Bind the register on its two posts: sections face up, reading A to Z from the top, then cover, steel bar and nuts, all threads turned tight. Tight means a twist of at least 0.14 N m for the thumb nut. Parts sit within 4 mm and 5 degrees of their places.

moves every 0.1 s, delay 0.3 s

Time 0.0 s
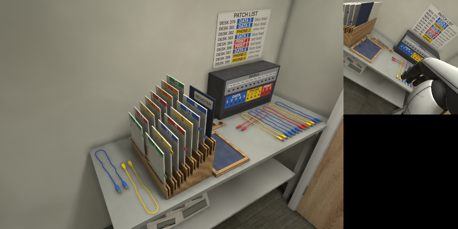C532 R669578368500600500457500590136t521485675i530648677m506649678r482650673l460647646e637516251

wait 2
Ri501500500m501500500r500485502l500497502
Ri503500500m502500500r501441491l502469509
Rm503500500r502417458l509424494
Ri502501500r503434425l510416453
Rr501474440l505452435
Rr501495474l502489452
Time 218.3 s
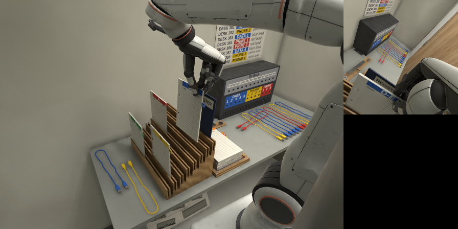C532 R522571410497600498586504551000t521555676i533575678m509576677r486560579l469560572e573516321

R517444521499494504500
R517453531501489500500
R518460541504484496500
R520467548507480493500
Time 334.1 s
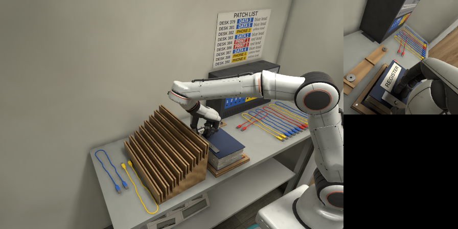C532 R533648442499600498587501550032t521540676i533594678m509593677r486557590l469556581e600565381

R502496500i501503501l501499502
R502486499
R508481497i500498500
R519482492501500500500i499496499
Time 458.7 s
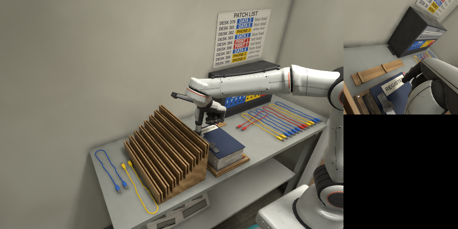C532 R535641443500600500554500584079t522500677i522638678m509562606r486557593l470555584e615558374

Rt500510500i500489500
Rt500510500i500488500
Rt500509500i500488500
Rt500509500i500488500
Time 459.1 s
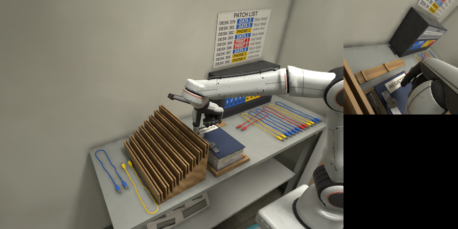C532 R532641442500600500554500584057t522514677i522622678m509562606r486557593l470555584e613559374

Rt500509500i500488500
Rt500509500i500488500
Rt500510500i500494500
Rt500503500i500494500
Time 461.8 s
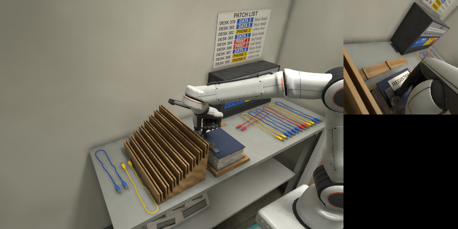C532 R533647442500600499554501584011t522543676i522588678m509562606r486557593l470555585e612559374

R501499500t502519494i503480493m500499495r500500496l501501496
Rt503527491i505473490r500500496
Rm500500495r500500496l501501496
Rt503526492i504474490m500500495r500500496l501501497
Rm500500496r499500496l501501497
Rm500500496r499501496l500501497
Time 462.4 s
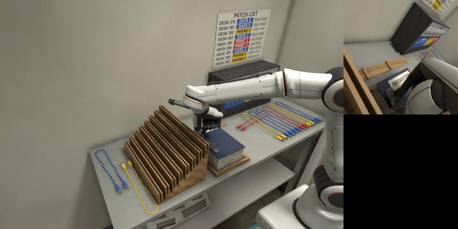C532 R533647442500600499554500584007t521545676i523585678m509561602r486557590l470556581e612559374

Rt503526491m500500496r500501496l500500497
Rm500500496r500501496l500501497
Rm500500496r500501497l500501497
hold
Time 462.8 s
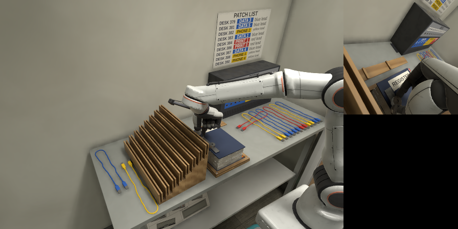C532 R533647442500600500554500584007t521545676i523585678m509562596r486557585l470558577e612559374

R501498500m500501497r499502498l500501498
hold
Rt504526491m500502499r499502499
hold
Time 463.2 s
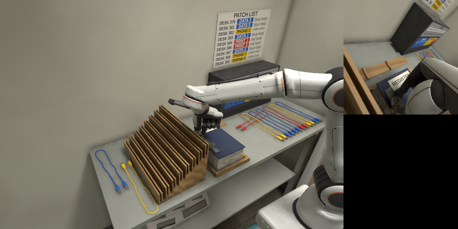C532 R533647442500600499554500584007t521546676i523585678m509562591r486558581l469559573e612559374

hold
R501498500500511500500
R501498500500520500500
R500498500500515500500
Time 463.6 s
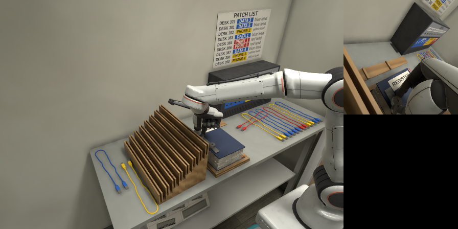C532 R533647442500600499554500584008t522546676i523585678m509564589r485560579l469559572e612559374

hold
R501498500500501500500
hold
R501498500500502500500
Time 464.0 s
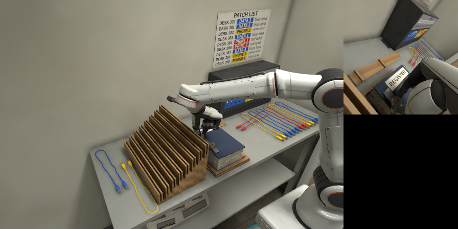C532 R532647442500600500569500572008t522546676i523585678m509564589r485560579l469559572e607561376

R501498500500511500500
R501498500500519500500
R500498500500515500500
hold
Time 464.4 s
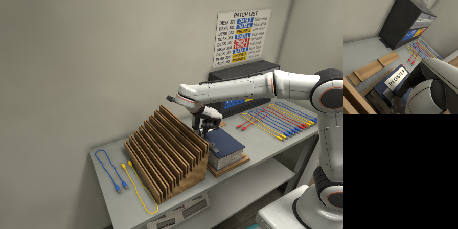C532 R533647442500600500571500571008t522546676i523585678m509564589r485560579l469559572e606561377

hold
R501498501500512501500
R501498500500521501500
R501498500500515500500
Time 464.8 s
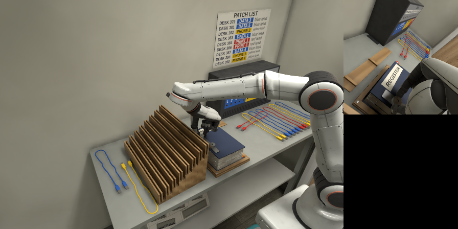C532 R532647442500600500583500556008t522546676i523585678m509564589r485560579l469559572e601564379

hold
hold
R501498501500511500500
R501498501500521500500
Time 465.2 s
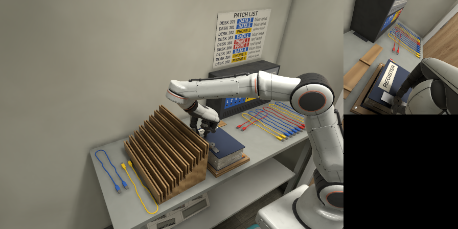C532 R532647442500600500592500539008t522546676i523585678m509564589r485560579l469559572e597566382

R501498501500516500500
hold
hold
R502498500500512501500
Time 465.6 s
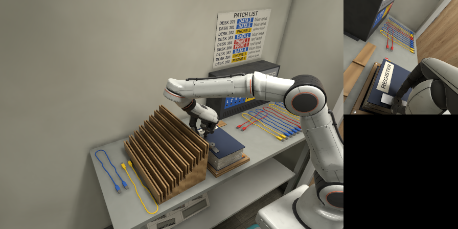C532 R532647442500600500597500524008t522546676i523585678m509564589r485560579l469559572e594569385

R502498500500521501500
R501498501500515500500
hold
hold
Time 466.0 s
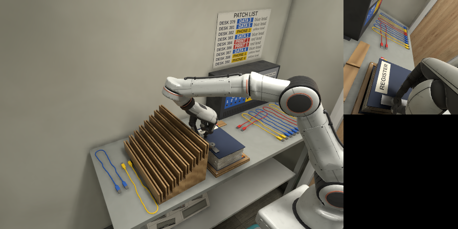C532 R532647442499600500599500512008t522546676i523585678m509564589r485560579l469559572e592570387

R502498500
Rt504520494i503480493
Rt501507498i501493498
Rt500499500i500501500
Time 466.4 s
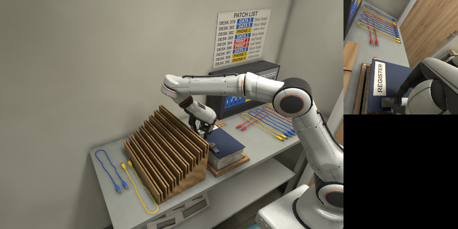C532 R532647442500600500600500499008t521546676i523585678m509564589r485560579l469559572e590572389

Rt500499500i500501500
Rt500499500i500502500
Rt500499500i500502500
Rt500496500i499505500m500499502r500499502l500499502
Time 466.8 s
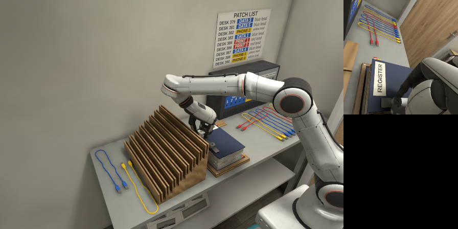C532 R532647442500600500600500499011t521543676i522587678m509564589r485560579l469559572e590572389

Rt500496500i499505500m500501505r501496504
Rm500500507r500498508l501497507
Rt501500500m499499505r500499506l501499504
Rm499498509r500500504l501498507
Rr500500503l501499506
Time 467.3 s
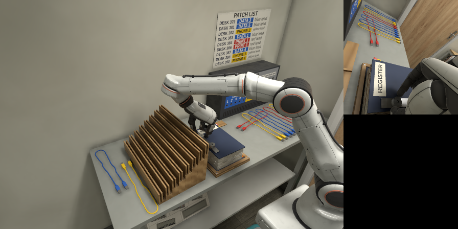C532 R532647442500600500600500499017t521540676i522592678m510564592r486558582l468559574e590572389

Rm500500507r500500503l501499505
Rr500500503
Rr500500503
R501499500500497500500r500500503
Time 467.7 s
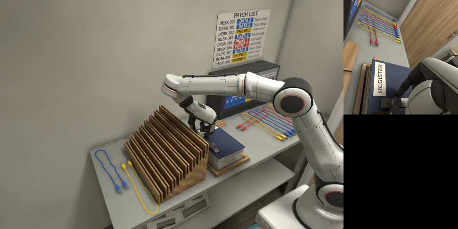C532 R532647442500600500600500499017t522539676i522594678m509562602r486557589l469556582e590572389

R502499500500482500500
R502499499500465500500
R502498498500457501500
R501498499500455501500
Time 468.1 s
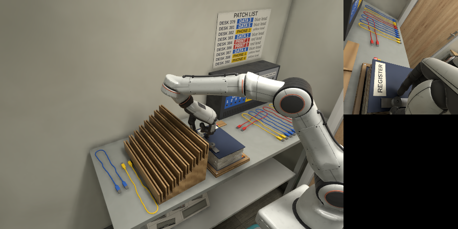C532 R532647442500600500600500504017t522539676i522593678m509562605r486557593l470555584e592571387

R501498500500456500500
R501498500501458500500
R501498499501474501500
R501498499501491501500t500501500i500497500
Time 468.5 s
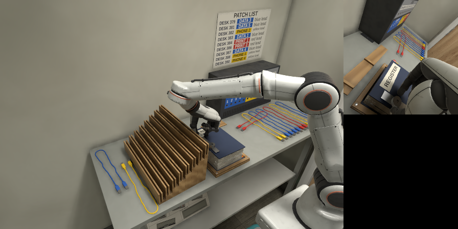C532 R533647442500600499583501556017t522539676i522593678m509562605r486557594l470555584e601564380

Rt500504500i500495500
Ri500495500
Ri500495500
Rt499503500i500495500
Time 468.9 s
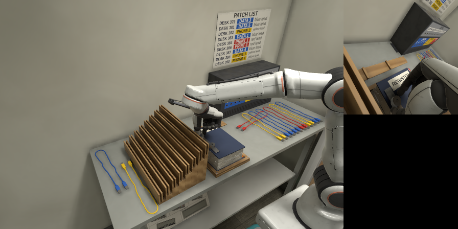C532 R532647442500600499554501584017t522540676i522593678m509562605r486557594l470555584e612559374

Ri500494500
Rt500499500i500498499
Rt501509497i502489496m500500498r500500498l500500499
Rt502520494i504479492m500499495r500500496l501500496
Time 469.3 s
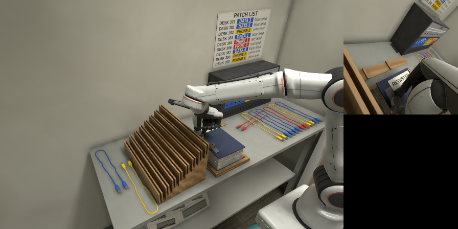C532 R532647442500600500554500584010t522544676i522587679m509562605r486557594l470555584e612559374

Rt503527491i505472489m500500495r500500496l501501496
Rm500500495r500500496l501501496
Rm500500496r500500496l501501496
Rm500500496r500501496
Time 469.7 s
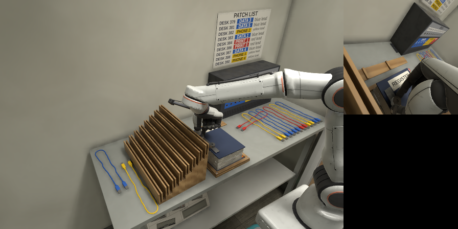C532 R533647442500600500554500584007t522545676i523585678m509562602r486557591l470556581e612559374

Rm500500496r500501496l500501497
Rm500500496r500501496l500501497
R501499499500502500500m500500496r499501496l500501497
R501499499500511500500m500500496r499501497l500501497
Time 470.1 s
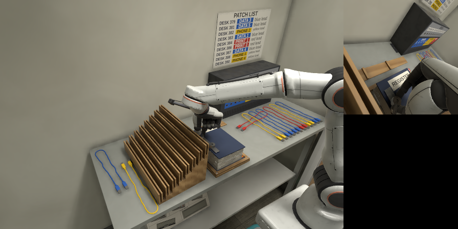C532 R533647442500600500554500584007t522546676i523584678m509562596r486558586l470557577e612559374

R501499499500519500500
R501499500500514500500m500501497r500502498l500501499
hold
R501498500500501500500
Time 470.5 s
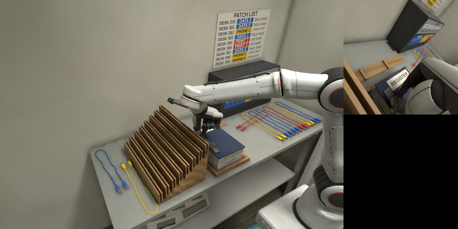C532 R533647442500600500563500577007t522546676i523585678m509563591r486559581l469559573e610560375

hold
R501499499
R501499499500502501500
R501498499500511501500
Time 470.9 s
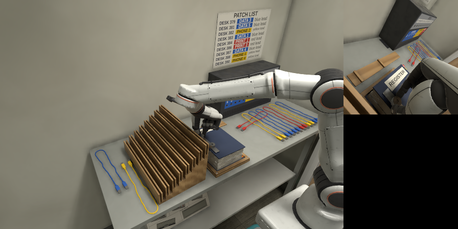C532 R532647442500600500570500572007t521546676i523584678m509564589r486560580l469559572e607561377

R501499499499520500500
R501499500499515500500
hold
hold
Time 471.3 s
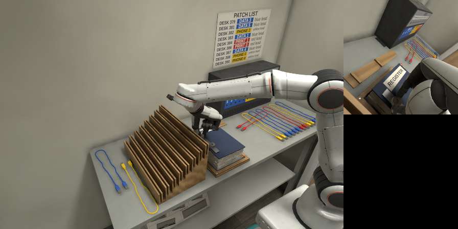C532 R533647442499600500577500563007t521546676i523585678m509564589r486560580l469559572e605562377

R501499500500511500500
R501499499500521500500
R501499500500516499500t505526491i504474490r499501499
hold
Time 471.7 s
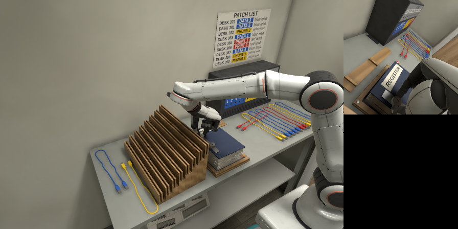C532 R533647442499600500584501555007t521546676i523584678m509564589r486560580l469559572e602563379

hold
hold
R502498500500511501500
R502498499500521501500
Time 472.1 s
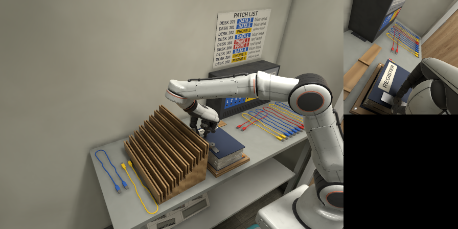C532 R532647442500600500592500538007t521546676i522584678m509564589r485561579l469559572e597566382

R501499500500516500500
hold
hold
R502499500500511500500
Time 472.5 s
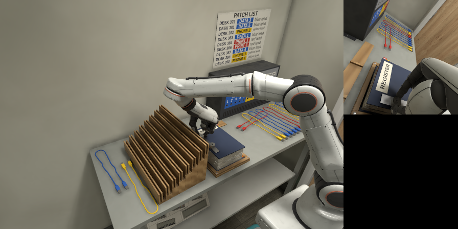C532 R532647442499600500598501521007t521545676i522584678m509564589r485561579l469559572e594568384

R502499500500520500500
R501499500500515500500
R502499500500506500500
hold
